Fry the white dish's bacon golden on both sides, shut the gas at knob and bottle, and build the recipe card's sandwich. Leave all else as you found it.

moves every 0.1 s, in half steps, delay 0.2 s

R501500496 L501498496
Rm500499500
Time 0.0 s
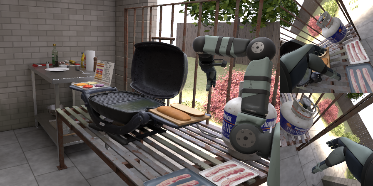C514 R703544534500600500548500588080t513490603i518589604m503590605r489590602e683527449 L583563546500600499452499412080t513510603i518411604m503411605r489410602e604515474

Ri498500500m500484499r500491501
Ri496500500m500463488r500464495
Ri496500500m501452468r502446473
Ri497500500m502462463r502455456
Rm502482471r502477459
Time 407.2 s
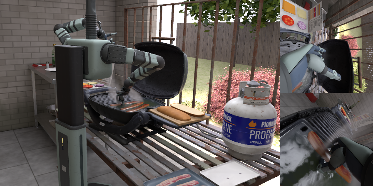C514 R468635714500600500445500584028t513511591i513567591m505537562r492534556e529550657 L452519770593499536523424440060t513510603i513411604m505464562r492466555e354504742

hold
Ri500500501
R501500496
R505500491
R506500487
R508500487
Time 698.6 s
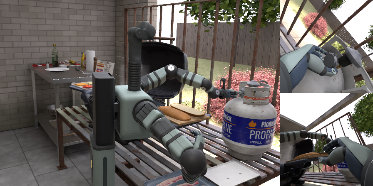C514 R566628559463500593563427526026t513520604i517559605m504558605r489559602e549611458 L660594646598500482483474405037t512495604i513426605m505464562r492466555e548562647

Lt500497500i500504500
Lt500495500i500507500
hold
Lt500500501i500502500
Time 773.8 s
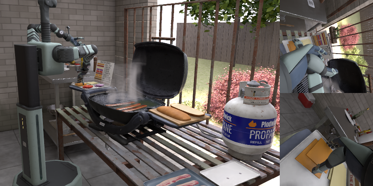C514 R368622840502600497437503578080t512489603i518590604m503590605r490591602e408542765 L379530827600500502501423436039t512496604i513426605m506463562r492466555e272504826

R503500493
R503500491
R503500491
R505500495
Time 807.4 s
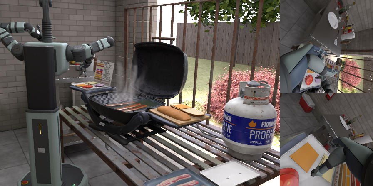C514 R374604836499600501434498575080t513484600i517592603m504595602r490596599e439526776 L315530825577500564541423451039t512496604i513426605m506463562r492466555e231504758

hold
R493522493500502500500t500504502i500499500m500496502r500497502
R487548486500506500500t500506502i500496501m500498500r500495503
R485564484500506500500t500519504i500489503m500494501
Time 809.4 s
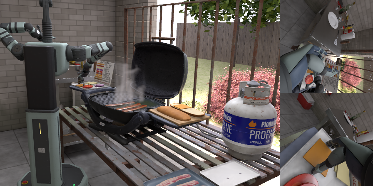C514 R371624833499600502437498578080t513488603i518591604m504591605r490591601e436536782 L315530825577500564541423451039t512496604i513426605m506463562r492466555e231504758

Rt500504501i500495501m500496500r500498501
Rt500505502i500494502m500495501r500494501
Rr500491501
Ri500497501m500495501r500494500
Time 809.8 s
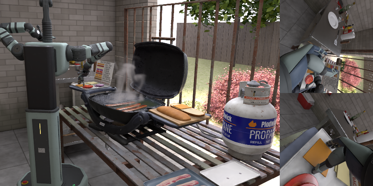C514 R371624833499600502437498578080t513491604i518586605m504587605r490588602e436536782 L315529825577500564541423451039t512496604i513426605m506463562r492466555e231504758

Rt500498499i500499500m500495500r500496500
Rm500501499
Rt500504501i500498501m500501500r500498500
Rt500508502i500496501m499500500
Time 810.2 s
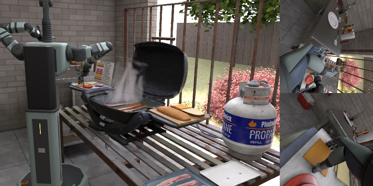C514 R371624833499600502437498578080t513489603i518585605m504585605r490582602e436536782 L315530825577500564541423451039t512496604i513426605m506463562r492466555e231504758

Rt500511503i500492501m500495500r500496500
Rr500496500
Rr500496500
Rt500509502
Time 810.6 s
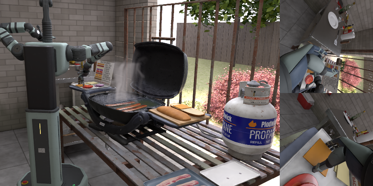C514 R371624833499600502437498578079t513492604i518583606m503583605r490579602e436536782 L315529825577500564541423451039t512496604i513426605m506463562r492466555e231504758

Rt500509502i500495500m500497500r500498500
hold
hold
hold
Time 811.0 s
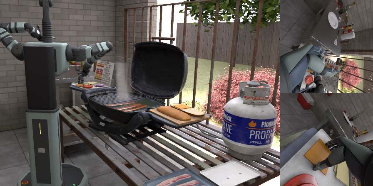C514 R371623833499600502437498578072t513496605i518580605m504581605r490576602e436536782 L315530825577500564541423451039t512496604i513426605m506463562r492466555e231504758

hold
Rt500506501i500495501m500498501r500499500
hold
hold
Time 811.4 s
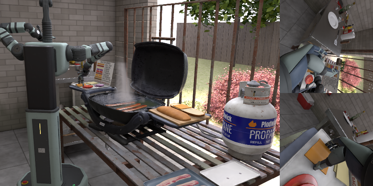C514 R371623833499600502437498578071t513497605i518580605m504581605r490576602e436536782 L315529825577500564541423451039t512496604i513426605m506463562r492466555e231504758

Rm500498500
hold
hold
hold
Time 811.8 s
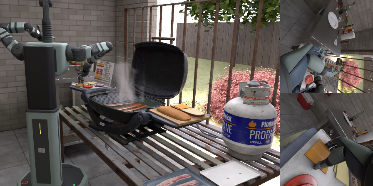C514 R370623834499600502437497578069t512498605i518579606m504580605r490575602e436536782 L315529825577500564541423451039t512496604i513426605m506463562r492466555e231504758

hold
hold
hold
R502502498
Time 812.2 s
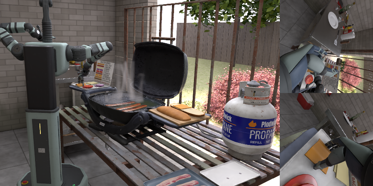C514 R370623834499600502437497578069t512498605i518579606m504580605r490575602e436536782 L315529825577500564541423451039t512496604i513426605m506463562r492466555e231504758

hold
hold
R501502496
hold
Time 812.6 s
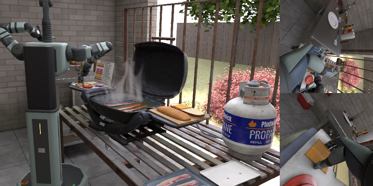C514 R370623834499600502437498578068t513499606i518579606m504580605r490575602e436536782 L315529825577500564541423451039t512496604i513426605m506463562r492466555e231504758

hold
hold
hold
hold
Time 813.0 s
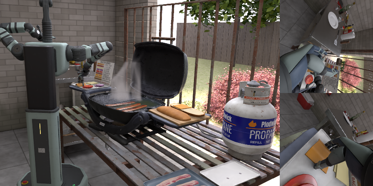C514 R371623834499600502437498578067t512499606i518578606m504580605r490575602e436536782 L315529825577500564541423451039t512496604i513426605m506463562r492466555e231504758

hold
R502500498
hold
hold
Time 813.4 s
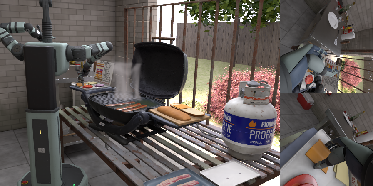C514 R371623834499600502437498578066t512500606i518578606m504579605r490575602e436536782 L315529825577500564541423451039t512496604i513426605m506463562r492466555e231504758

Ri499497500
hold
hold
R502500498498500498500t500503500r500499500
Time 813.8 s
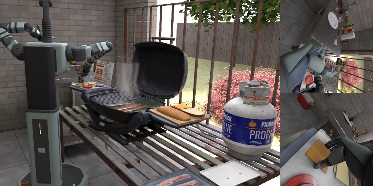C514 R371623834499600502437498578066t513500606i518578606m504579605r490575602e436535782 L315529825577500564541423451039t512496604i513426605m506463562r492466555e231504758

Ri500497500
R500500498498500498500m500499500
Ri500496500
R502498498498500498500t500503500m500498500r500499500
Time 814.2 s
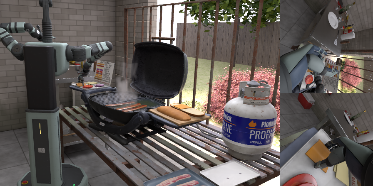C514 R371623833500600500437500578064t512501606i518577605m504579605r490575602e435535782 L315529825577500564541423451039t512496604i513426605m506463562r492466555e231504758

Ri500496500
R500500498t500503500r500498500
R500500498t500503500i500496500m500498500
Rt500504500r500498500
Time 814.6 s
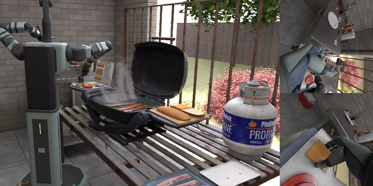C514 R371623833501600499437501578061t512503605i518575605m504577605r490573602e435535782 L315530825577500564541423451039t512496604i513426605m506463562r492466555e231504758

Rm500498500
Ri500497501m500498500r500498500
R502500498t501504500
R501500496i500496500r500498500
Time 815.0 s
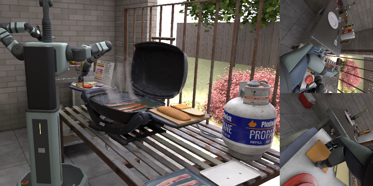C514 R371623833501600499437501578057t512505605i518574606m504575605r490572602e435535782 L315529825577500564541423451039t512496604i513426605m506463562r492466555e231504758

R503500495
R503500495m500499500
R503500495t500503500i500497500m500498500r499498500
R503500495t500504500i500497500m500497500r499497500
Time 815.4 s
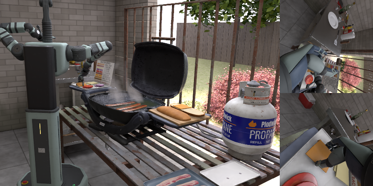C514 R371623833501600499437501578053t513507605i518571605m504574605r490570602e435535782 L315529825577500564541423451039t512496604i513426605m506463562r492466555e231504758

hold
Ri500497500m500498500r500498500
R500500498500500500500t500505500i500497500m500498500r500498500
Rt500504500r500497500
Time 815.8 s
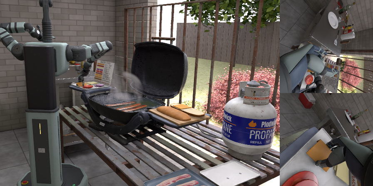C514 R372623832501600499437501578050t513508605i518569605m504572605r489568602e435534782 L315529825577500564541423451039t512496604i513426605m506463562r492466555e231504758

Rt500501500i500499500
R500498498
R501498496t500500499i500504500m500502500r500508500
R503500495i500500499m500499500r500498500
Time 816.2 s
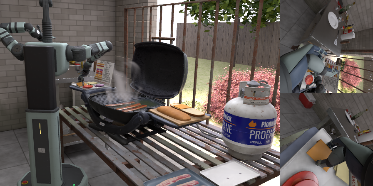C514 R371623832501600499437501578048t513508605i518568606m504570605r489566602e435534782 L315529825577500564541423451039t512496604i513426605m506463562r492466555e231504758

R503500495
R503498493i500497500e506508497
Rt500501500m500498499r500496500
Rt500499500i500504501m500503500r500503500
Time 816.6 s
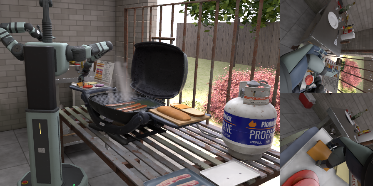C514 R372623832501600499437501578048t513508604i518568605m504570605r489565602e436535781 L315530825577500564541423451039t512496604i513426605m506463562r492466555e231504758

R502500498t500501500i500499500m500499500r500497500
Ri500498500
Rt500499500i500503500m500502500r501508500
Rt500501500i500498500m500498500r501499500
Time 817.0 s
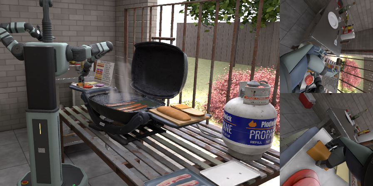C514 R372623831501600499437501578048t513508604i518567605m504569605r489563602e437535781 L315529825577500564541423451039t512496604i513426605m506463562r492466555e231504758

Rr500499500
Rt500499500i500503500m500503500r500505500
R502500498t500502500i500498500m500499500r500499500
hold
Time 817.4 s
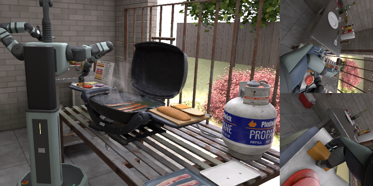C514 R372623831501600499437501578048t513507604i518568606m504569605r489565603e437535781 L315529825577500564541423451039t512496604i513426605m506463562r492466555e231504758

Rt500502500i500499500m500499500r500501499
Ri500498500m500499500r500499500
hold
R500498498r500499500
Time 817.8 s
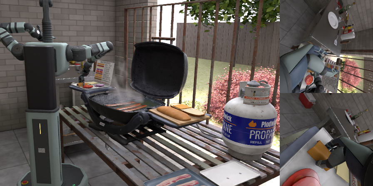C514 R372623831501600499437501578048t513508604i518568606m504569605r490568602e437535781 L315529825577500564541423451039t512496604i513426605m506463562r492466555e231504758

hold
R500496498r500499500
R502496498502500502500
R502496498i500498500m500499500r500499500
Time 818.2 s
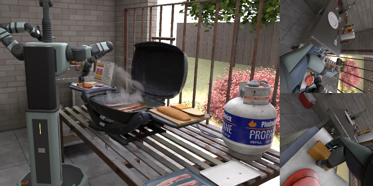C514 R372623831501600499437501578047t513508604i518567606m504568605r490566602e437535781 L315530825577500564541423451039t512496604i513426605m506463562r492466555e231504758

hold
R500496498502500502500
hold
Rt500498500i500506500m500505500r500507500
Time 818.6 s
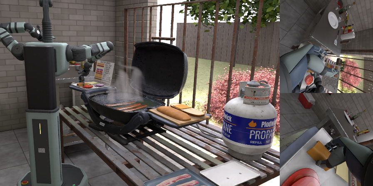C514 R372622832499600501437499578046t513508604i518566606m504567605r490565602e438535780 L315529825577500564541423451039t512496604i513426605m506463562r492466555e231504758

Rt500502500i500499500m500499500r500499500
Rt500498500i500506500m500505500r500507500
Rt500507500i500493499m500496499r500499500
Rt500508500i500493499m500496499r500499500
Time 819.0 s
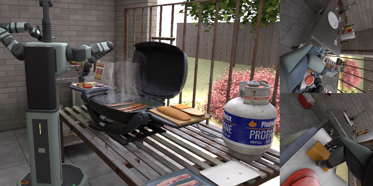C514 R372622832499600501437499578048t513508604i518569606m504569605r490568602e438535780 L315529825577500564541423451039t512496604i513426605m506463562r492466555e231504758

Rr500499500
R500500498t500506500m500497500r500499500
Ri500497500m500497500r500499500
hold
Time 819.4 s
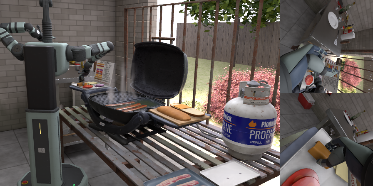C514 R372622831499600501437499578037t513514604i518563605m504565605r490568602e438535780 L315529825577500564541423451039t512496604i513426605m506463562r492466555e231504758

hold
Rt500501500i500498500m500498501
hold
hold
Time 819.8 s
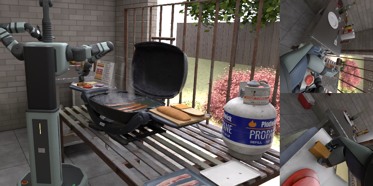C514 R372622832499600501437499578034t513515605i518562605m504563605r490567602e438535780 L315529825577500564541423451039t512496604i513426605m506463562r492466555e231504758

Ri500498500
Ri500499500
Rt500501500i500501500
Rt500499500m500501500r500501500
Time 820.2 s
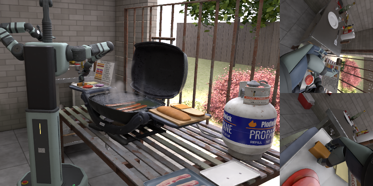C514 R372622832499600501437499578033t512515605i518561605m504562606r490567602e438535780 L315529825577500564541423451039t512496604i513426605m506463562r492466555e231504758

Ri500502500m500502500
Rt500498500r500502500
Rt500498500i500502500m500502500r500502500
Rt500496500i500504500m500504500r500504500
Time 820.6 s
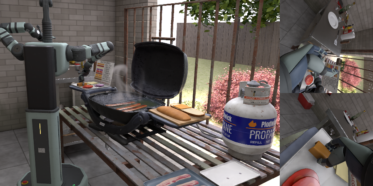C514 R372622831499600501437499578036t512514605i518563605m504563606r490568602e438535780 L315529825577500564541423451039t512496604i513426605m506463562r492466555e231504758

Rt500496500m500504500r500503500
Rr500501500
Rr500499500
Rr500498500
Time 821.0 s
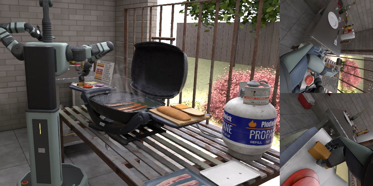C514 R372622832499600501437499578044t512510605i518567605m504567606r490571602e438535780 L315529825577500564541423451039t512496604i513426605m506463562r492466555e231504758

hold
hold
Rt500504500i500497500m500496500r500497500
Rt500505500i500495500m500494500r500495500
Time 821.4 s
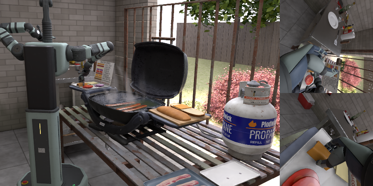C514 R372622832499600501437499578045t512509605i518567605m504568606r490569602e438535780 L315529825577500564541423451039t512496604i513426605m506463562r492466555e231504758

Rt500501500
Rt500503500i500499500m500500499r500494500
Rt501506499i500499500m500501499
Rt501506499
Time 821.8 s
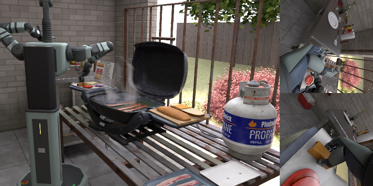C514 R372622832499600501437499578039t512511605i518563605m504563606r490564603e438535780 L315530825577500564541423451039t512496604i513426605m506463562r492466555e231504758

R500500498t501507499i500497500m500498500r500496500
Ri500496500m500497500r500496500
Rt500505500m500496500r500496500
Ri500496500m500497500r500496500
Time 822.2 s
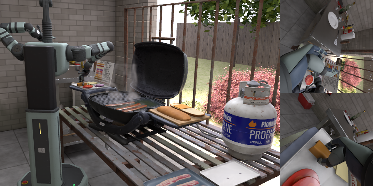C514 R372623832499600501437499578032t513517604i518562605m504563605r490560603e438535780 L315529825577500564541423451039t512496604i513426605m506463562r492466555e231504758

Rt500504500i500496499m500497500
Rr500496500
Rt500502500m500498500
Rt500501500i500499500r500497500
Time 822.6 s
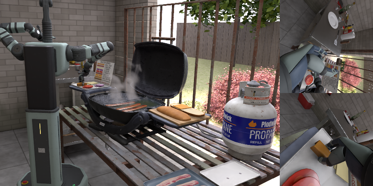C514 R372623832499600501437499578025t513520604i518558605m504559605r490556603e438536780 L315530825577500564541423451039t512496604i513426605m506463562r492466555e231504758

Rt499500500
R502498498m500499500
R502496498r500499499
R500494498
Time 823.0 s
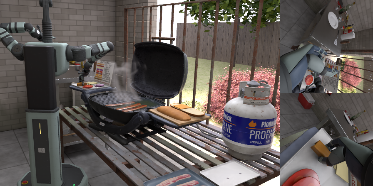C514 R372623832499600501437499578025t513520604i518558605m504558605r490553603e438535780 L315530825577500564541423451039t512496604i513426605m506463562r492466555e231504758

R500490498
R500488498r500499500
R500488498
R500486498
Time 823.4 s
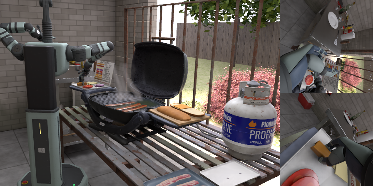C514 R372621831499600501437499578025t513520604i518557605m504557605r490553602e438534780 L315530825577500564541423451039t512496604i513426605m506463562r492466555e231504758

R502486498
R502490498
hold
hold
